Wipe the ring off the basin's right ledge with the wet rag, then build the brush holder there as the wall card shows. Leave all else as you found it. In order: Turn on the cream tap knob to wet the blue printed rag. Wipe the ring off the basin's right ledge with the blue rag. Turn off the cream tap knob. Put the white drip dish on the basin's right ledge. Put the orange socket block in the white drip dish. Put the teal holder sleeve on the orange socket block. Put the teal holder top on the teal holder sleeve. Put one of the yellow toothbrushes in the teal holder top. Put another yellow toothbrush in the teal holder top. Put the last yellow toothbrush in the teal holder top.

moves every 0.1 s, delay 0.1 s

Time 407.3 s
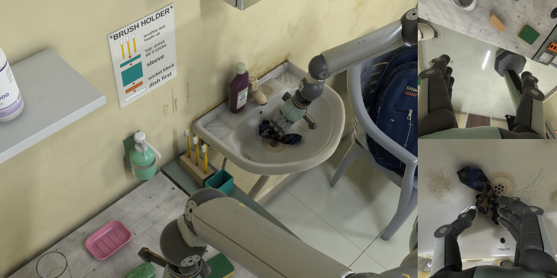C548 R565801534478595521430500429040t500470645i523528647m500528646r477528647e642689524 L488726343501600501551499586126t500576645i523426647m500426647r477426647e544629297

hold
hold
hold
hold
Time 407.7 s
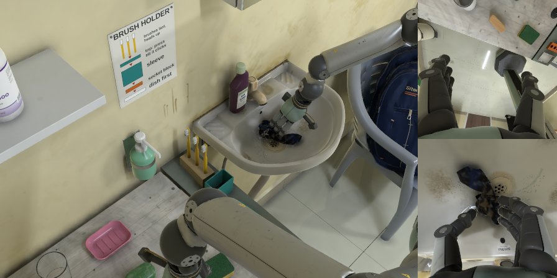C548 R565801534478595521430500429040t500470645i523528647m500528646r477528647e642689524 L488726343501600501551499586126t500576645i523426647m500426647r477426647e544628297

hold
hold
hold
hold
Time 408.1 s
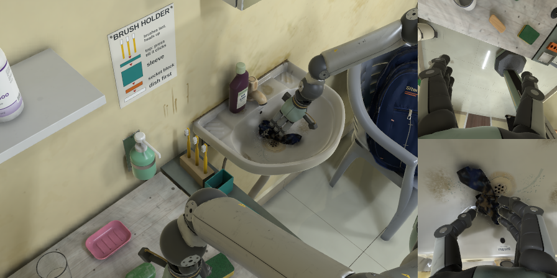C548 R565801534478595521430500429040t500470645i523528647m500528646r477528647e642689524 L488726343501600501551499586126t500576645i523426647m500426647r477426647e544628297

hold
hold
hold
hold
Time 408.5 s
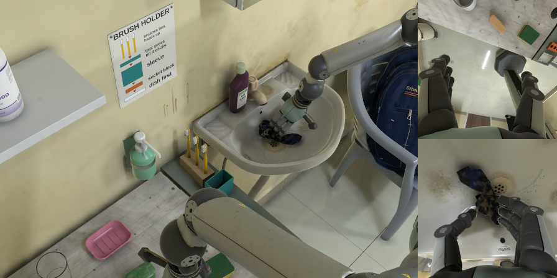C548 R565801534478595521430500429040t500470645i523528647m500528646r477528647e642689524 L488726343501600501551499586126t500576645i523426647m500426647r477426647e544629297

hold
hold
hold
hold
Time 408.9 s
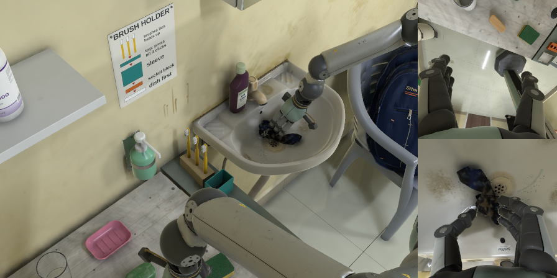C548 R565801534478595521430500429040t500470645i523528647m500528646r477528647e642689524 L488726343501600501551499586126t500576645i523426647m500426647r477426647e544629297

hold
hold
hold
hold
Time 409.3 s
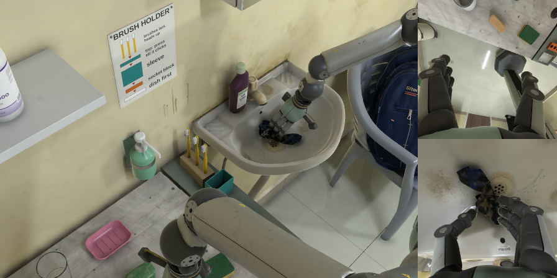C548 R565801534478595521430500429040t500470645i523528647m500528646r477528647e642689524 L488726343501600501551499586126t500576645i523426647m500426647r477426647e544628297

hold
hold
hold
hold
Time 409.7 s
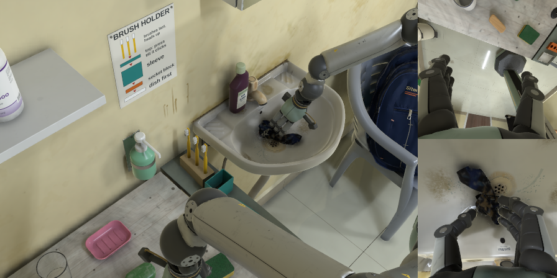C548 R565801534478595521430500429040t500470645i523528647m500528646r477528647e642689524 L488726343501600501551499586126t500576645i523426647m500426647r477426647e544628297

hold
hold
hold
hold
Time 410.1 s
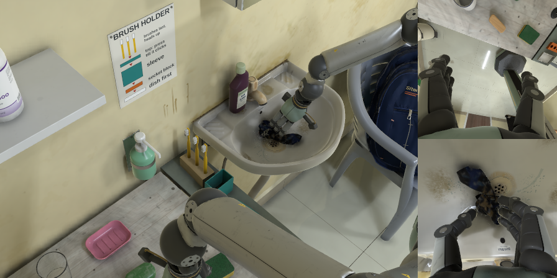C548 R565801534478595521430500429040t500470645i523528647m500528646r477528647e642689524 L488726343501600501551499586126t500576645i523426647m500426647r477426647e544629297

hold
hold
hold
hold
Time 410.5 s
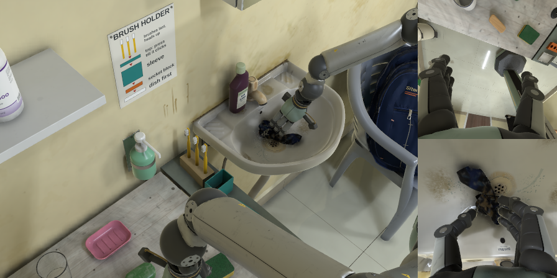C548 R565801534478595521430500429040t500470645i523528647m500528646r477528647e642689524 L488726343501600501551499586126t500576645i523426647m500426647r477426647e544628297

hold
hold
hold
hold
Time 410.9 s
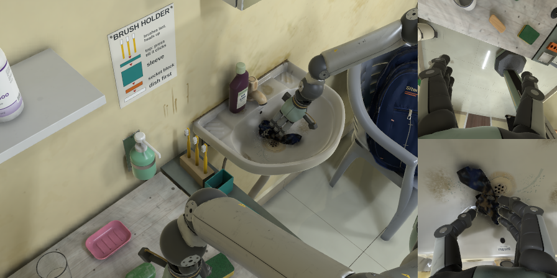C548 R565801534478595521430500429040t500470645i523528647m500528646r477528647e642689524 L488726343501600501551499586126t500576645i523426647m500426647r477426647e544628297

hold
hold
hold
hold
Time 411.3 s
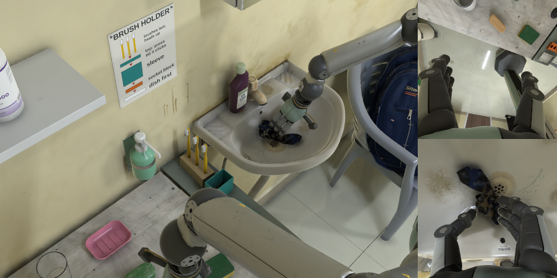C548 R565801534478595521430500429040t500470645i523528647m500528646r477528647e642689524 L488726343501600501551499586126t500576645i523426647m500426647r477426647e544629297

hold
hold
hold
hold
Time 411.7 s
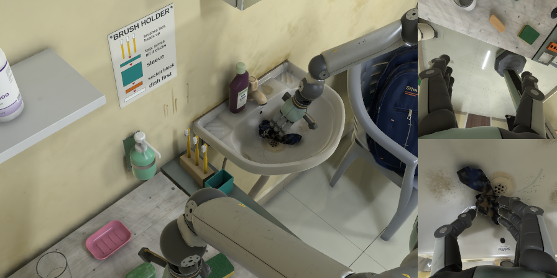C548 R565801534478595521430500429040t500470645i523528647m500528646r477528647e642689524 L488726343501600501551499586126t500576645i523426647m500426647r477426647e544628297

hold
hold
hold
hold
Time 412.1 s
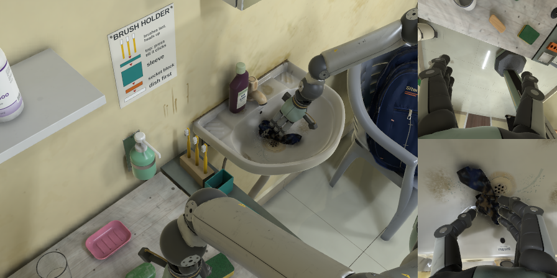C548 R565801534478595521430500429040t500470645i523528647m500528646r477528647e642689524 L488726343501600501551499586126t500576645i523426647m500426647r477426647e544628297

hold
hold
hold
hold
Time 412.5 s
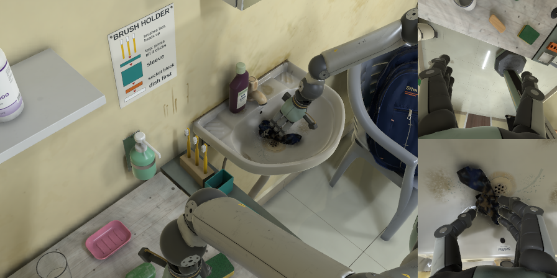C548 R565801534478595521430500429040t500470645i523528647m500528646r477528647e642689524 L488726343501600501551499586126t500576645i523426647m500426647r477426647e544629297

hold
hold
hold
hold
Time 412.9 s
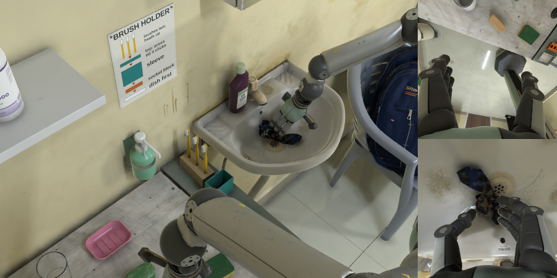C548 R565801534478595521430500429040t500470645i523528647m500528646r477528647e642689524 L488726343501600501551499586126t500576645i523426647m500426647r477426647e544628297

hold
hold
hold
hold
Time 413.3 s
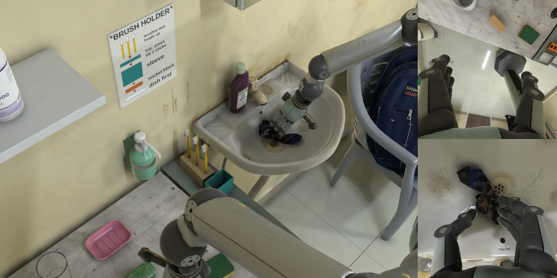C548 R565801534478595521430500429040t500470645i523528647m500528646r477528647e642689524 L488726343501600501551499586126t500576645i523426647m500426647r477426647e544628297

hold
hold
hold
hold
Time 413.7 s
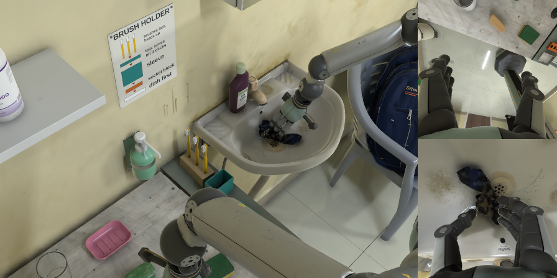C548 R565801534478595521430500429040t500470645i523528647m500528646r477528647e642689524 L488726343501600501551499586126t500576645i523426647m500426647r477426647e544629297

hold
hold
hold
hold
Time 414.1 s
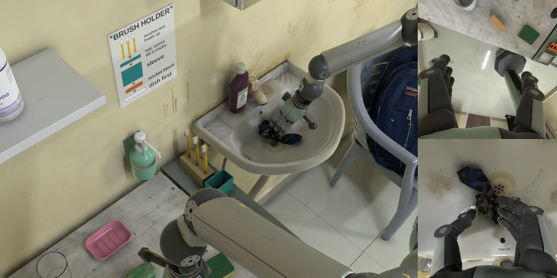C548 R565801534478595521430500429040t500470645i523528647m500528646r477528647e642689524 L488726343501600501551499586126t500576645i523426647m500426647r477426647e544628297

hold
R498502499502500501500t500502500i500498500m500498500r500497500
R494505498504500503500t500501500i500499500m500500501r500499500
R490509497505500505500t500507498i500496499m500497499r500496499
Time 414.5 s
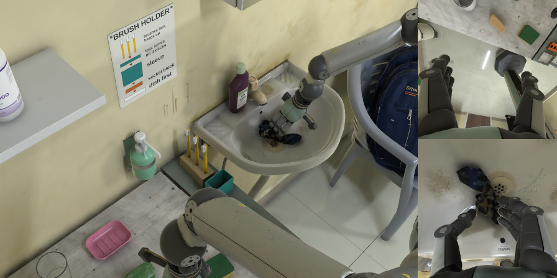C548 R565802534477595522430500429040t500470645i523528647m500528646r477528647e642689523 L488726343501600501551499586126t500576645i523426647m500426647r477426647e544628297

R487511497507500507500t500501500i500499500m500499500r500499500
R489509497506500506500t500501500
R493506498504500504500t500507498i500496499m500495499r500496499
R497503499502500503500t500500501i500499500m500499500r500499500
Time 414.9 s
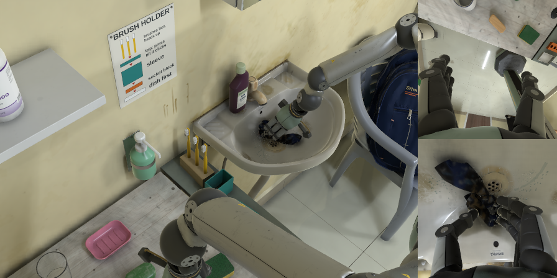C548 R559806533470591530430501429035t500473644i523526646m500526646r477526646e640693523 L488726343501600501551499586126t500576645i523426647m500426647r477426647e544629297

Rt500501500
Rt500504500i500498500m500498500r500497500
Rt500509497i500495499m500495499r500495499
Rt500508498m500496499
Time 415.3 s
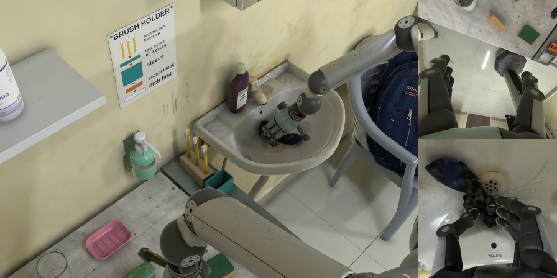C548 R558807533468589532430500429031t500475644i523524646m500524646r477524646e640694522 L488726343501600501551499586126t500576645i523426647m500426647r477426647e544628297

Rt500504499i500497500m500497500
Rr500499500
Rt500498502m500500501
Rt500492502i500504501m500504501r500505501
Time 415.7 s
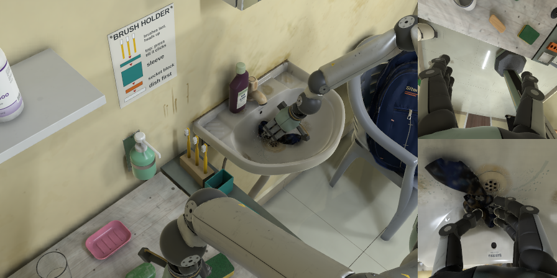C548 R558807533468589532430500429020t500482643i523520646m500520646r477519645e640694522 L488726343501600501551499586126t500576645i523426647m500426647r477426647e544629297

hold
Rt500494501r500504501
Rm500501500
hold
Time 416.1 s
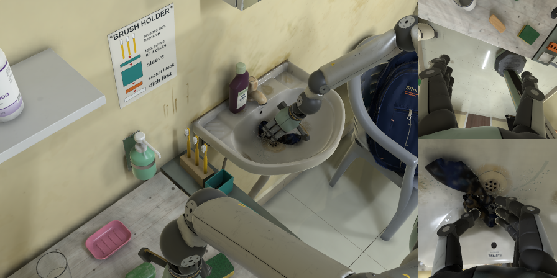C548 R558807533468589532430500429030t500476644i523523647m500524647r477523646e640694522 L488726343501600501551499586126t500576645i523426647m500426647r477426647e544629297

hold
hold
hold
R500501500
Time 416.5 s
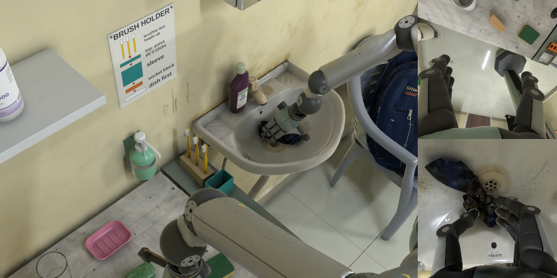C548 R558807533468589532430500429031t500475645i523523647m500524647r477524647e640694522 L488726343501600501551499586126t500576645i523426647m500426647r477426647e544628297

R499503501
hold
hold
hold
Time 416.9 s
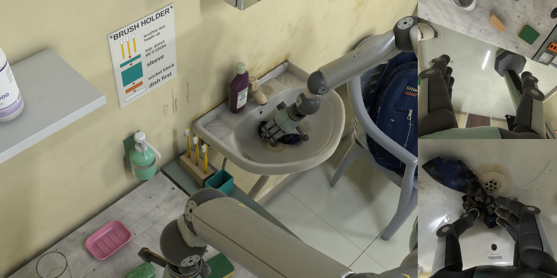C548 R558808533468589532430500429031t500475645i523523647m500524647r477524647e639694522 L488726343501600501551499586126t500576645i523426647m500426647r477426647e544629297

hold
R501499500
hold
hold
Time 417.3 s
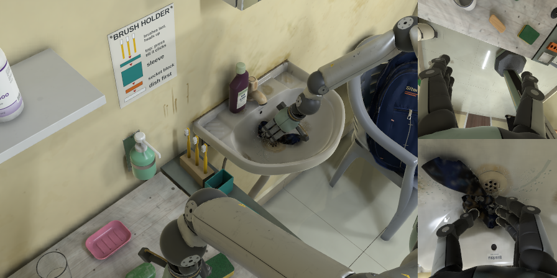C548 R558808533468589532430500429031t500475645i523523647m500524647r477524647e639694522 L488726343501600501551499586126t500576645i523426647m500426647r477426647e544628297

hold
hold
hold
hold
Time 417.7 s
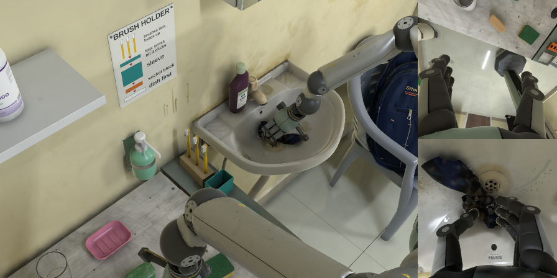C548 R558808533468589532430500429031t500475645i523523647m500524647r477524647e639694522 L488726343501600501551499586126t500576645i523426647m500426647r477426647e544629297

hold
hold
hold
hold
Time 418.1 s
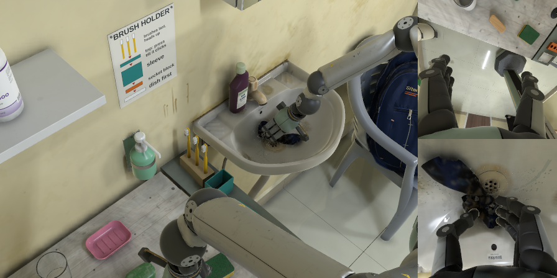C548 R558808533468589532430500429031t500475645i523523647m500524647r477524647e639694522 L488726343501600501551499586126t500576645i523426647m500426647r477426647e544629297

hold
hold
hold
hold
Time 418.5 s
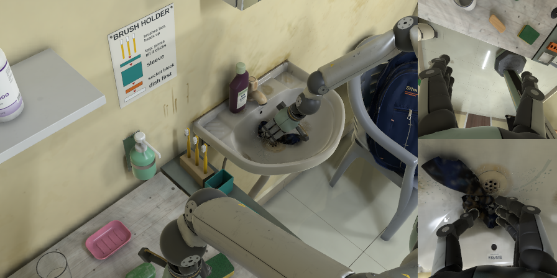C548 R558808533468589532430500429031t500475645i523523647m500524647r477524647e639694522 L488726343501600501551499586126t500576645i523426647m500426647r477426647e544629297

hold
hold
hold
hold
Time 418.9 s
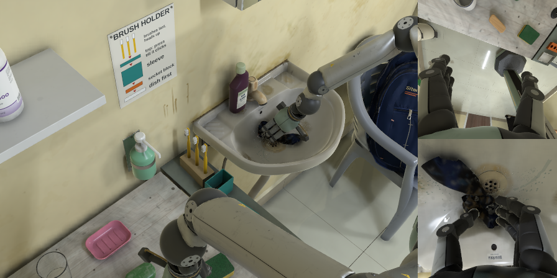C548 R558808533468589532430500429031t500475645i523523647m500524647r477524647e639694522 L488726343501600501551499586126t500576645i523426647m500426647r477426647e544628297

hold
hold
hold
hold
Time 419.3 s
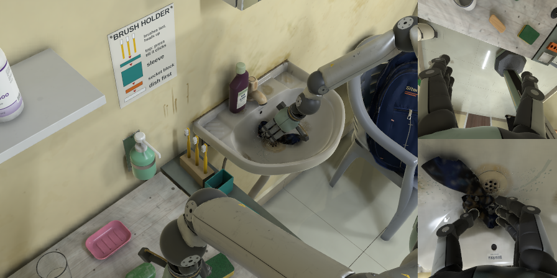C548 R558808533468589532430500429031t500475645i523523647m500524647r477524647e639694522 L488726343501600501551499586126t500576645i523426647m500426647r477426647e544628297

hold
hold
hold
hold
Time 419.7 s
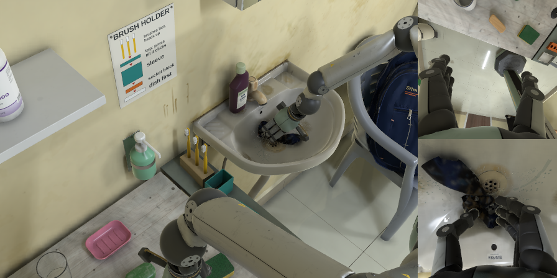C548 R558808533468589532430500429031t500475645i523523647m500524647r477524647e639694522 L488726343501600501551499586126t500576645i523426647m500426647r477426647e544629297

hold
hold
hold
hold
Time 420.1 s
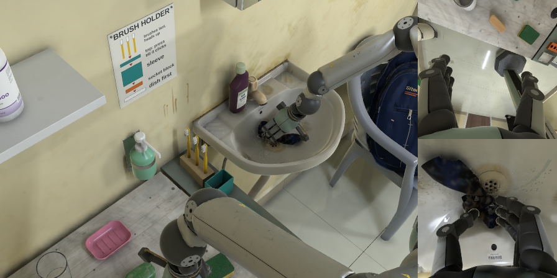C548 R558808533468589532430500429031t500475645i523523647m500524647r477524647e639694522 L488726343501600501551499586126t500576645i523426647m500426647r477426647e544628297

hold
hold
hold
hold
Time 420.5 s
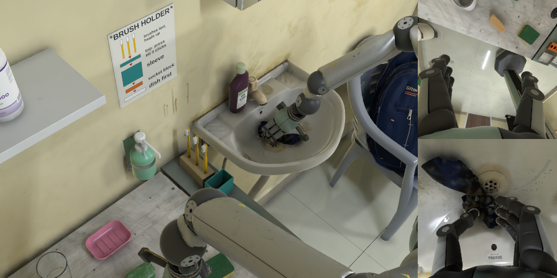C548 R558808533468589532430500429031t500475645i523523647m500524647r477524647e639694522 L488726343501600501551499586126t500576645i523426647m500426647r477426647e544629297

hold
hold
R501501500
R500503501
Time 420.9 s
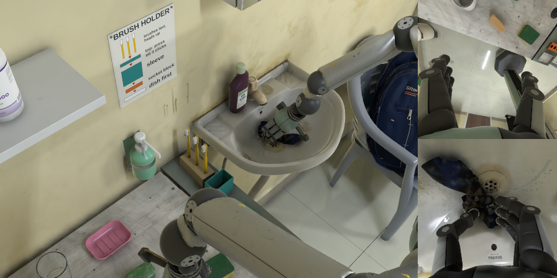C548 R558808533468589532430500429031t500475645i523523647m500524647r477524647e639694522 L488726343501600501551499586126t500576645i523426647m500426647r477426647e544628297

R499505502
R499505502
R499504501
R500504501
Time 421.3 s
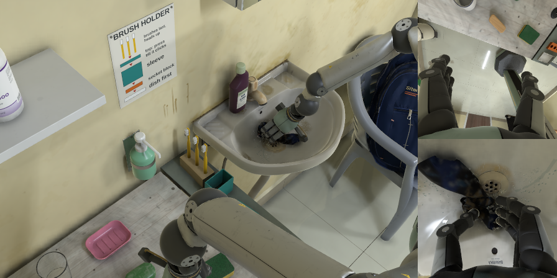C548 R557810534468589532430500429031t500475645i523523647m500524647r477524647e638696522 L488726343501600501551499586126t500576645i523426647m500426647r477426647e544629297

R500504502
R500504502
R499505501
R499505501
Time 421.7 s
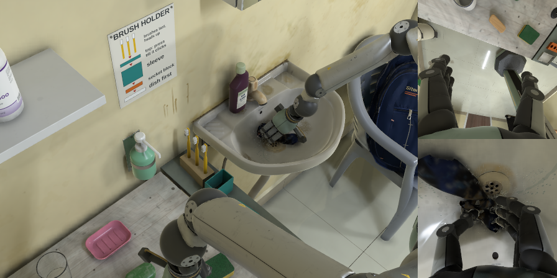C548 R557812535468589532430500429031t500475645i523523647m500524647r477524647e637697521 L488726343501600501551499586126t500576645i523426647m500426647r477426647e544628297

R499504502
R499505502
R501499500
Rt500499501
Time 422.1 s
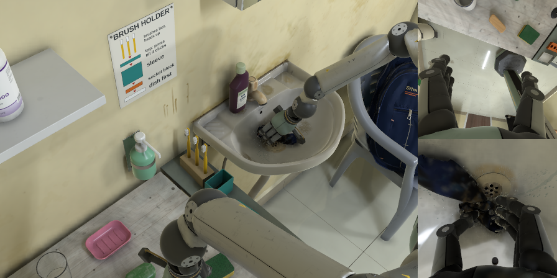C548 R556814535468589532430500429031t500475645i523523647m500524647r477523646e636698521 L488726343501600501551499586126t500576645i523426647m500426647r477426647e544628298

hold
hold
Rr500501501
hold
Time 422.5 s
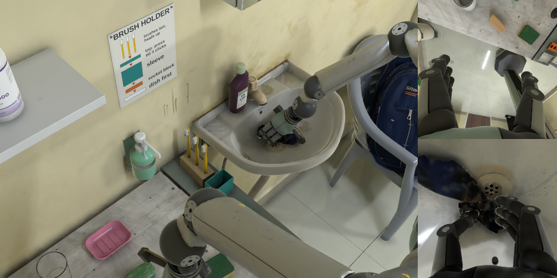C548 R556814535468589532430500429032t500474645i523523647m500524647r477523646e636698521 L488726343501600501551499586126t500576645i523426647m500426647r477426647e544628298

hold
hold
Rr500501500
hold
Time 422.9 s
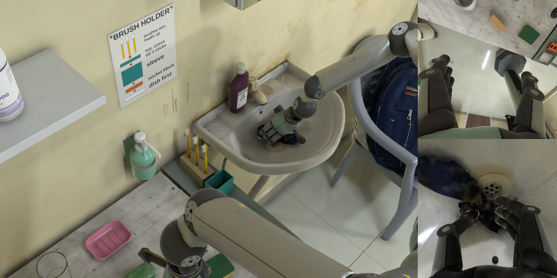C548 R556813535468589532430500429032t500474645i523523647m500524647r477524647e636698521 L488726343501600501551499586126t500576645i523426647m500426647r477426647e544628298

Rt500500499
hold
hold
hold
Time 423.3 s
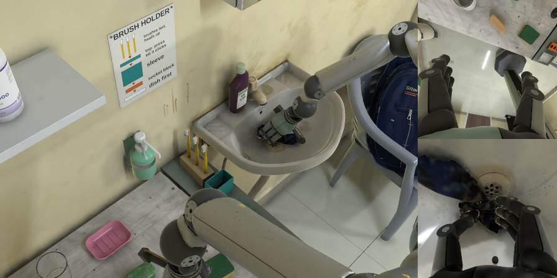C548 R556813535468589532430500429031t500475645i523523647m500524647r477524647e636698521 L488726343501600501551499586126t500576645i523426647m500426647r477426647e544629298

Rr500501500
hold
hold
Rt500499501
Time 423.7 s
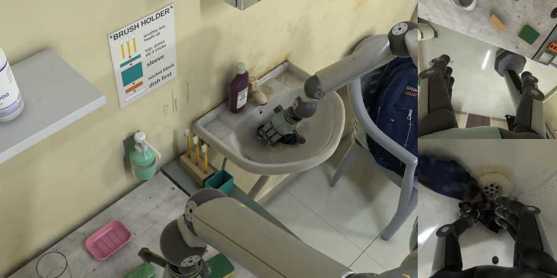C548 R556813535468589532430500429031t500475644i523523647m500524647r477524646e636698521 L488726343501600501551499586126t500576645i523426647m500426647r477426647e544629298

hold
hold
hold
hold
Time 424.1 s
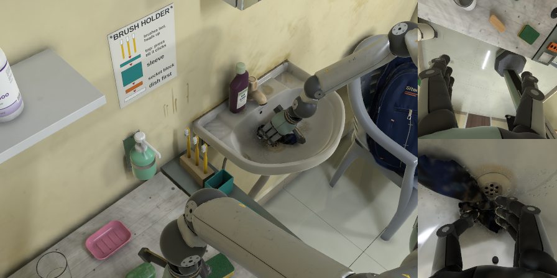C548 R556813535468589532430500429032t500474645i523523647m500524647r477524646e636698521 L488726343501600501551499586126t500576645i523426647m500426647r477426647e544628298

hold
hold
Rr500501501
hold
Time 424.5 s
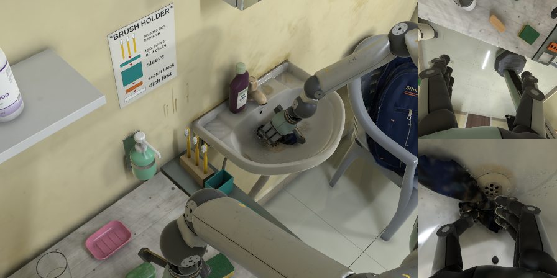C548 R556813535468589532430500429032t500474645i523523647m500524647r477524646e636698521 L488726343501600501551499586126t500576645i523426647m500426647r477426647e544628298

Rt500501500i500499500m500499500r500500501
Rt500505500i500495500m500496500r500496500
Rm500495500r500494500
Rt500505500i500495500m500495500
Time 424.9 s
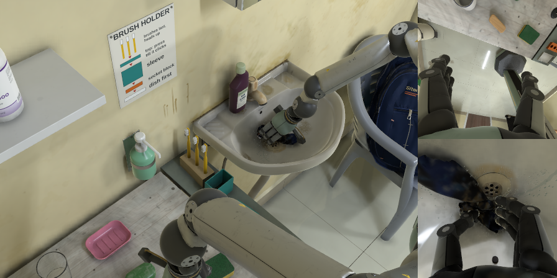C548 R556813535468589532430500429030t500475645i523522647m500523647r477523647e636698521 L488726343501600501551499586126t500576645i523426647m500426647r477426647e544628298

Rt500505500i500495500m500495500r500494500
Rt500505500i500495500m500495500r500494500
Rt500505500i500495500m500495500r500494500
Rt500505500i500495500m500495500r500494500
